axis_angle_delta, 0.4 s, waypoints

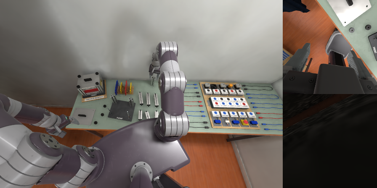R 518 -368 130, -1 1 -100, -62 -79 0, 52. L 310 321 217, 1 1 -100, 25 -97 0, 94. Base. Camera 4 -26 888, 45 -19 -87, -39 -92 0

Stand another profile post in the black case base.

right position: 0.0 0.0 -2.7; rotation: -0.41 -0.90 0.13 0.1
base: 0.0 0.0 0.0
